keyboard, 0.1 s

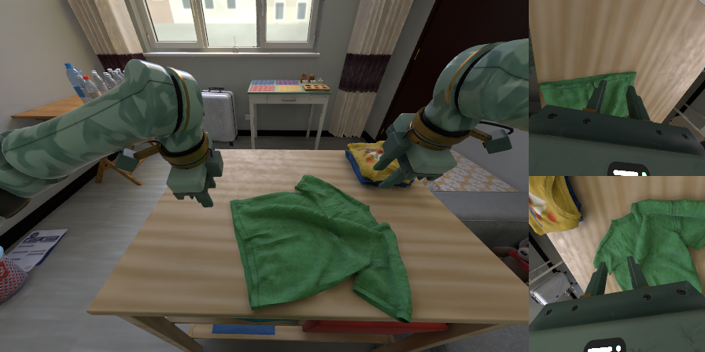R 260 240 300, 0 94 35, -5 35 -94, 36. L -119 265 270, 0 96 26, -4 -26 96, 36. Base. Head 0 39. Camera 424, 0 63 78, 100 0 0

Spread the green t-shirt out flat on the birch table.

R> a9 s8 k1 L> d1 f2 w5 k1 q1
